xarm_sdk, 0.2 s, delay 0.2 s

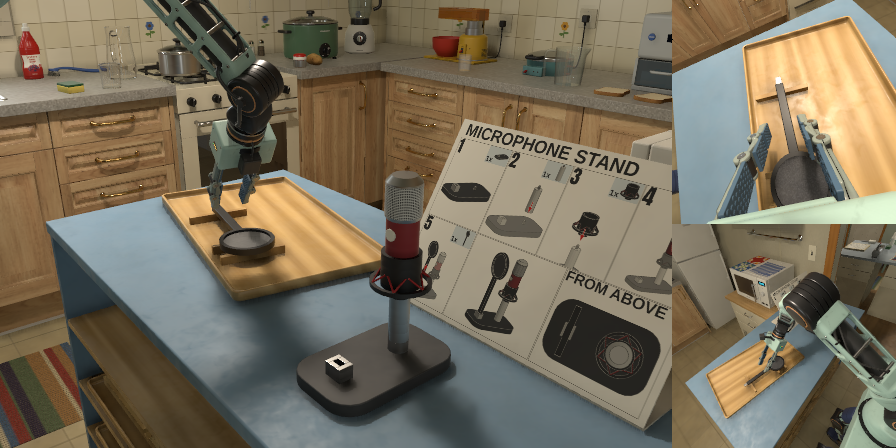R 549 49 94, 12 59 -80, 98 -19 1, 44. Base. Camera 8 -957 490, 57 73 -37, 79 -62 0
arm.set_servo_cartesian([549.2, 49.3, 94.4, 179.4, -36.8, 79.6])
arm.set_gripper_position(273)
base.move(0.0, 0.0, 0.0)

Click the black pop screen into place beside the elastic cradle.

arm.set_servo_cartesian([550.0, 57.5, 84.6, 179.9, -37.5, 78.5])
base.move(-0.1, -0.1, 0.0)
